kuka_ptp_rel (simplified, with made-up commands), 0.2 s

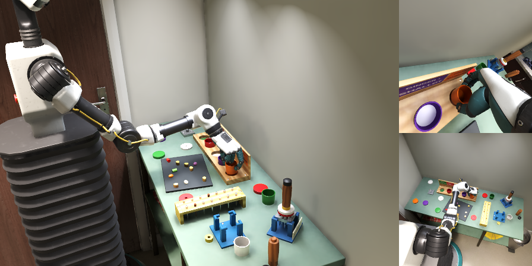R joints 34 -3 61 -36 -77 64, 589 -287 60, 0 0 -100, 51 -86 0, 40, tips 15 17 124, 23 72 125, 6 71 125, -10 43 56, -22 42 51. Torso joints 443. Base. Camera -25 -1441 873, 35 82 -46, 91 -41 -6

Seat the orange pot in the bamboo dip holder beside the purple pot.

PTP_REL {A1 -0.20, A2 0.06, A3 -1.51, A4 -0.20, A5 1.42, A6 1.00}
GRIP(25.2)
